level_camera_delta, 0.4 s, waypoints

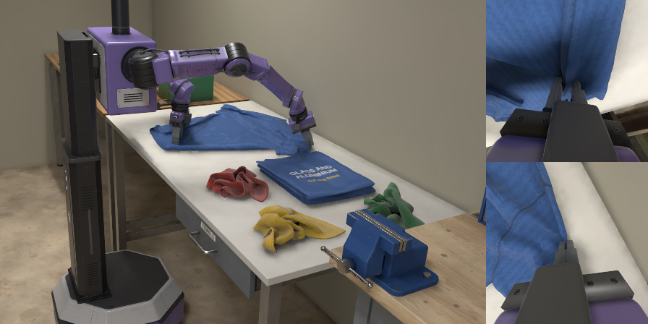R 296 710 2023, 41 88 22, 91 -41 -6, 3. L -227 728 2021, -9 99 -5, -15 -6 -99, 22. Base. Camera 1546, 2 37 93, 100 -5 0

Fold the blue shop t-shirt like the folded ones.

R500500500500500500503 L499499495500500500494
